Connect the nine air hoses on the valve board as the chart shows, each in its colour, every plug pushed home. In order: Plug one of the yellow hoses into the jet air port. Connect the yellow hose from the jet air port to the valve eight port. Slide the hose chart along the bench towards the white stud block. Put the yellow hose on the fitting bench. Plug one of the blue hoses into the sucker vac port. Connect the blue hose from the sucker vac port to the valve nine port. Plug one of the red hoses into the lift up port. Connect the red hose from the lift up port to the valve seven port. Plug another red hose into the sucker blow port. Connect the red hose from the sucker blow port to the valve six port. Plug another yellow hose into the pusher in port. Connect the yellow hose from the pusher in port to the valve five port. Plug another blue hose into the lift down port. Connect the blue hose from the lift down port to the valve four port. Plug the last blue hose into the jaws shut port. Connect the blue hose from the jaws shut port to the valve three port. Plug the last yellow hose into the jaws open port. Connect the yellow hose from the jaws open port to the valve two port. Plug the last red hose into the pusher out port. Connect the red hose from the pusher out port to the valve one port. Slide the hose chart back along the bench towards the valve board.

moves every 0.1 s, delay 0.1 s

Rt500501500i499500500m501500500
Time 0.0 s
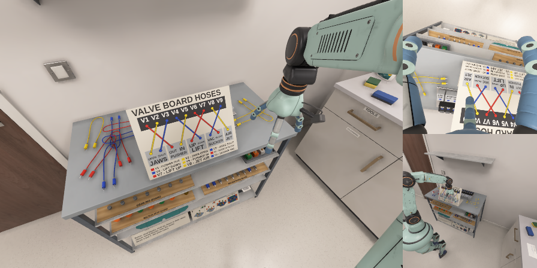C547 R557598343500600499401500490142t500418647i571541647m429541647e552510261

R511509504500501500500t500512500i490494500m510494500
R527524510500503500500
R538534514500504500500t500511500i491495500m509495500
R541536515501504500500t500507499i491495499m509495499
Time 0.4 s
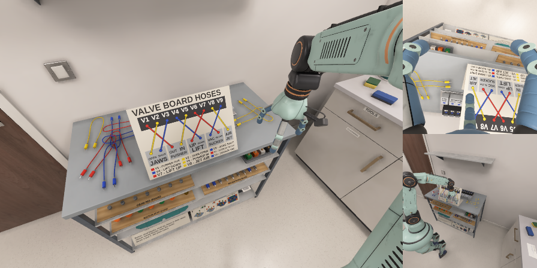C547 R565605346500600499400500493126t500429647i562535647m438535647e553511265

R541536514501504500500t500506500i491495500m509495500
R541535513501504499500t500505500i491495500m509495500
R531527510501503499500t500506500i490494500m510494500
R514512505t500507500i490494500m510494500
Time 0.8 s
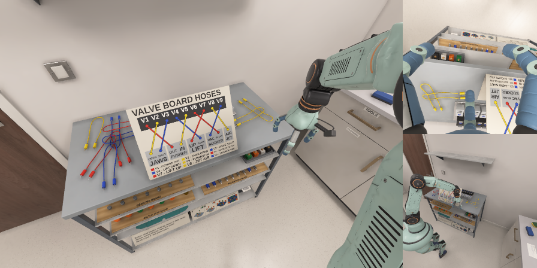C547 R582620352499600499400499498107t500436647i552530647m448530647e559516277

Rt500508500i490494500m510494500
Rt500508500i490494500m510494500
Rt500508500i490494500m510494500
Rt500508500i490494500m510494500
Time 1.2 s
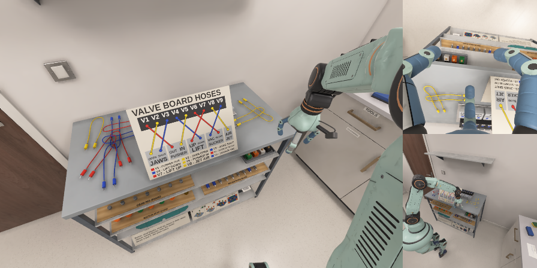C547 R584622352500600500400500499082t500446647i540523647m460523647e561517279

Rt500508500i489494500m511494500
Rt500511500i489494500m511494500
Rt500512500i489494500m511494500 B505497504
Rt500512500i489494500m511494500 B515491510
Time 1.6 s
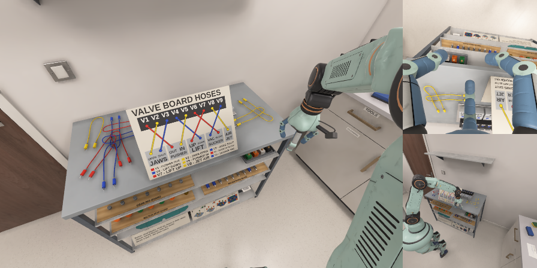C547 R584622353500600500400500499056t500457647i528516647m472516647e561517279

Rt500512500i495497500m505497500 B526484517
Rt500513500i495497500m505497500 B536478524
Rt500512500 B544474530
Rt500508497i487492494m513492494 B551471534
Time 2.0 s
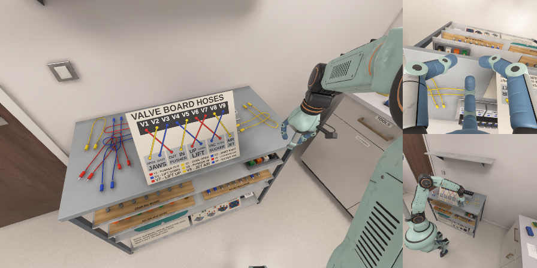C547 R584622353500600501400500499034t500472647i520512647m480512647e560517277

Rt500504500i499499500m501499500 B554469536
B556468537
Rm494503502 B555468537
Ri503502501 B553469536
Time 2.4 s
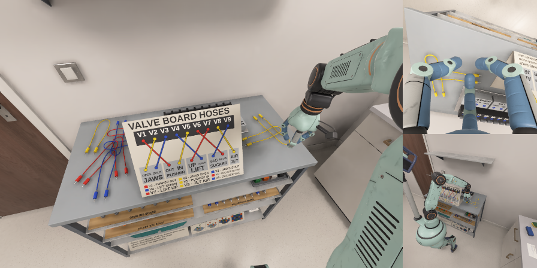C547 R584622352500600500400500499025t500478647i517510646m483510646e559517276

B548472532
B541476528
B533481522
B522487515
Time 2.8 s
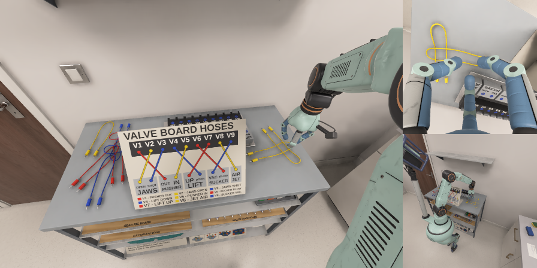C547 R584622352500600500400500499028t500478647i519511647m481511646e560517276

B512493508
hold
hold
hold
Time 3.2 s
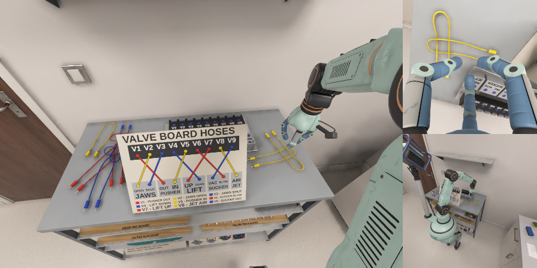C547 R584622352500600500400500499028t500478647i519511647m481511646e560517279

hold
hold
hold
hold
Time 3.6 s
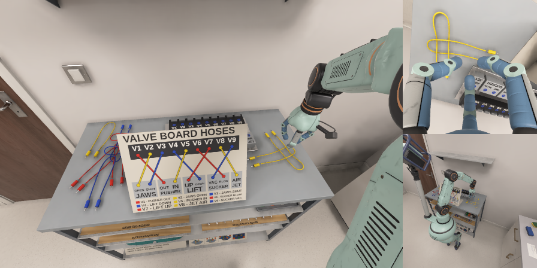C547 R584622352500600500400500499028t500478647i519511647m481511646e560517279

R501507510500511500500
R501514520500523500500
R501516523500530501500
R501514520500533501500
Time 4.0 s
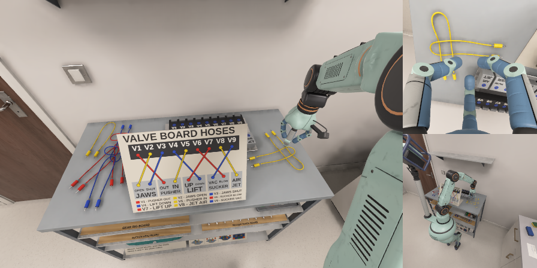C547 R584625358500600500402500521028t500478647i519511647m481511646e561520283

R501513517500534500500
R501512517500534500500
R501513519501534500500
R501513519501535500500
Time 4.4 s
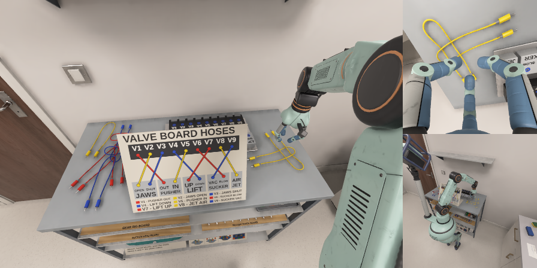C547 R585631366500600500425500566028t500478647i519511647m481511646e563526292

R501513518500534500500
R501513518500534500500
R501513518501534501500
R501513518501534501500
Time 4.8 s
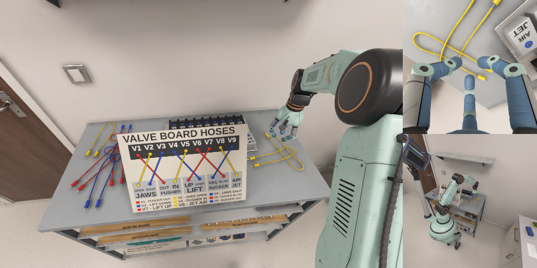C547 R585637374500600499467501595028t500478647i519511647m481511646e565532299

R502513518500534500500
R502512518500534500500
R501512518501534500500
R501513518501534500500
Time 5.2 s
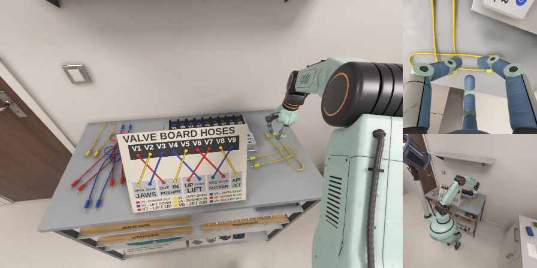C547 R586642382500600500518500598028t500478647i519511647m481511646e566539306

R501513518500534500500
R501513518500534500500
R501513518501534500500
R501513518501534500500
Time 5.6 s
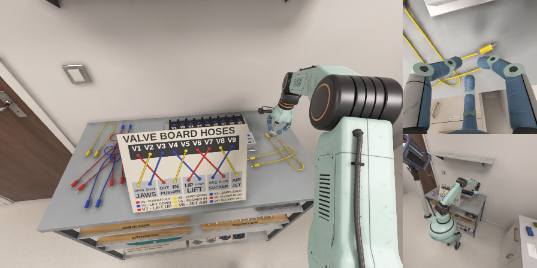C547 R586648389500600499564501577028t500478647i519511647m481511646e567548312

R501513518501534500500
R501512517500532500500
R501507510500520500500
R500503503501507500500
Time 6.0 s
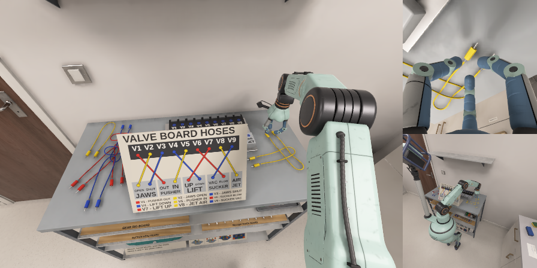C547 R587653397500600499592500539028t500478647i519511647m481511646e568558318

hold
hold
R500510502500499500500t500501499i499499499m501500500
R500520503t500505498i494497497m505498498
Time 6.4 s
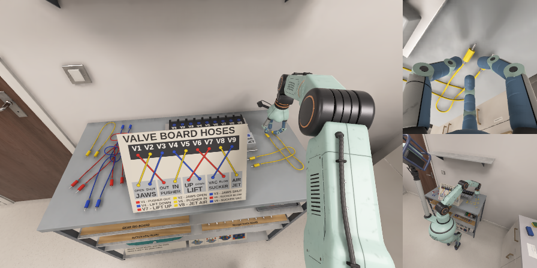C547 R587654397500600500593500537028t500478647i519511647m481511646e568558318

R500522502500499501500t500501500i499500500m500501500
R500517501t500503499i496497498m504498498
R500511500t500506498i492495497m508495497
R499506500t500499501i502501501m499500501
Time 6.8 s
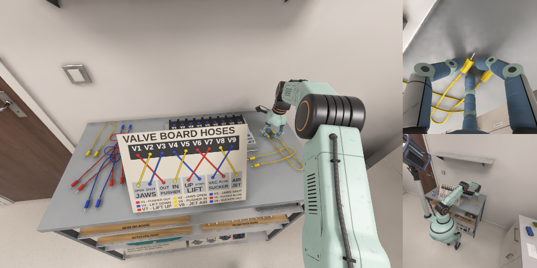C547 R587662398499600500593501538022t500481646i515509645m484510645e569563320

hold
Rt500496502i506503503
R500502500
Rt500496501m497502501
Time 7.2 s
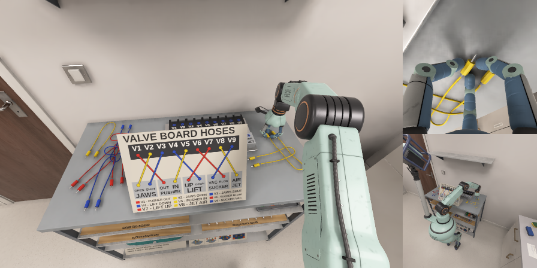C547 R586662398499600500593501538023t500481646i516510646m483510646e569564321

Ri503501501m497502502
Rt500496501
Rt500496501
Ri503501501m497502502
hold
Rt500498501i502501501m496502502
Rt500499501
Rt500504500i497498500m502499501
Rt500505500i496498500m504498500
Rt500506500i495497500
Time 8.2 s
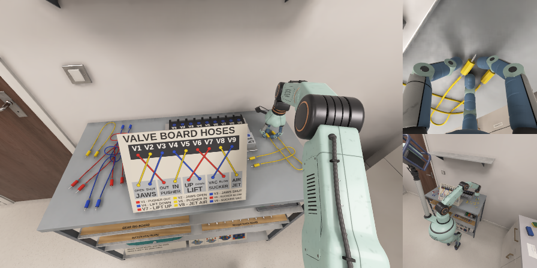C547 R586662398499600500593500538024t500479647i518510647m483510647e569564321

R500503500t500506500i495497500m505497500
Rt500501500i498499500m500499500
Rt500506497i492495496m507495496
Rt500512494i485491491m515491491
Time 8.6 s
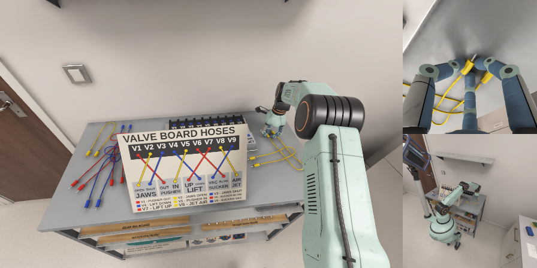C547 R587662398499600500593500538018t500483647i515509647m486508647e569564321

Rt500517491i480488487m520488487
Ri484488488m514490490
Ri488490491m513490491
Rt500516492
hold
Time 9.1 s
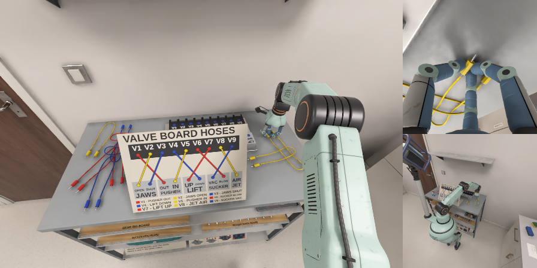C547 R586662398499600500593501538006t500484646i506507643m494506643e569564321

hold
R501495500
R500486499500498499500
R497471497501485499500
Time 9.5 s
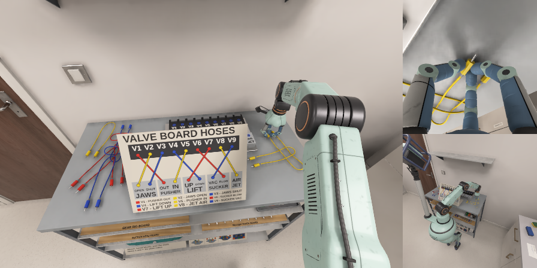C547 R587661398499600500592501538006t500484646i506507643m494506643e569563320

R493461494502472499500
R485461487503466499500
R476468479503465499500
R469478474502465499500
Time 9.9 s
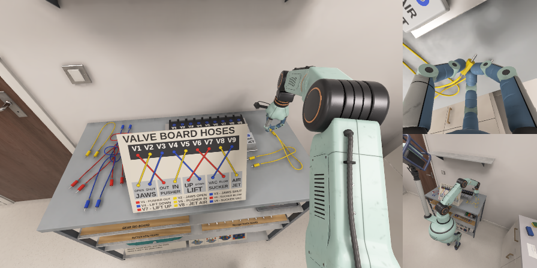C547 R582646394500600504570497572006t500485646i506507643m494506643e566551314

R466486471502465498500
R464493471502465498500
R464499473502465498500
R469514483502465498500
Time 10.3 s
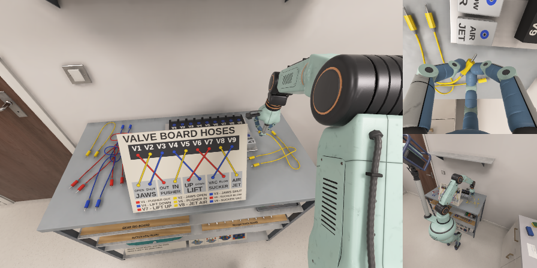C547 R567641382500600508524492597006t500485646i506507643m494506643e559535303

R477526492502468498500
R487521498501480499500
hold
R500500500500499500500
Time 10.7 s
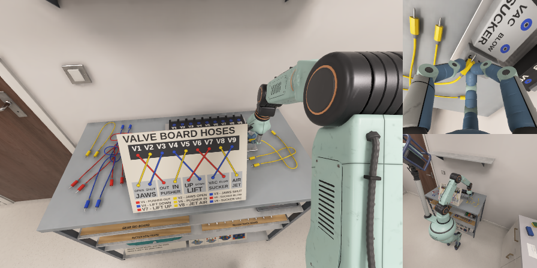C547 R558648378499599510487490599006t500485646i506507643m494506643e555534302

hold
hold
hold
hold
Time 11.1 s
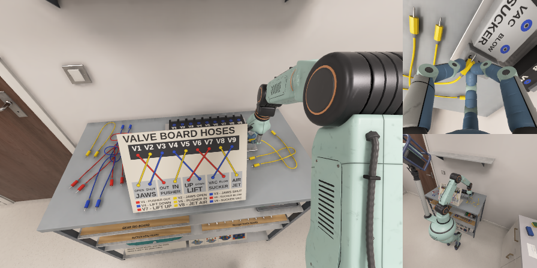C547 R559648378499599510487490599006t500485646i506507643m494506643e555534302

hold
R499505501500501499500
R498510501
R498508501500501499500
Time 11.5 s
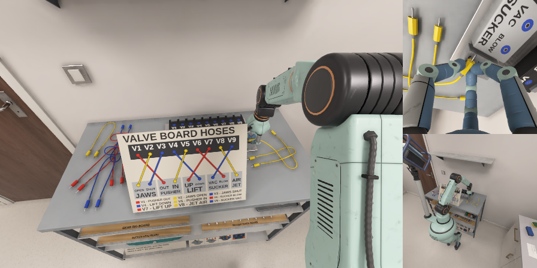C547 R558649379500599510487490599006t500485646i506507643m494506643e554534303

hold
hold
Rm512490491
Rt500511494i493493495m507493495
Rt500503498i503498500m497499500
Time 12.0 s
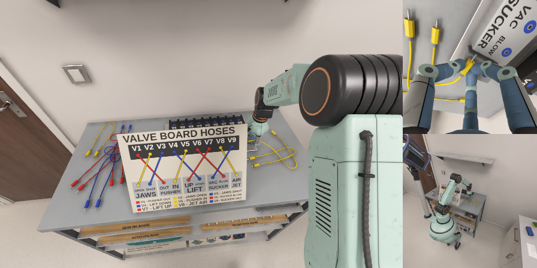C547 R558651379500599510488490599006t500485646i506507643m494506643e554535303

Rt500497500i510502503m490503503
Rt500497500i511503503m489503503
Rt500497501i511503504m488503504
Ri509502503
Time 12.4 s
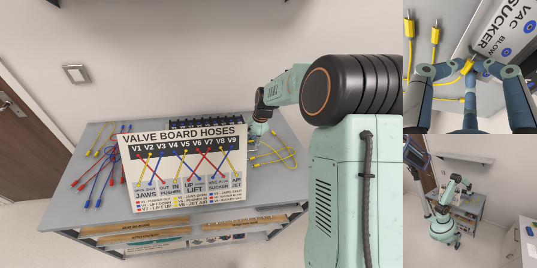C547 R558651379500599510488490599019t500481646i514509645m486509646e554535303

Ri503501501m498501501
R500500499501499502500t500501500i499500500m501500500
R501500498508498510500
R503500497515497519500m502499499
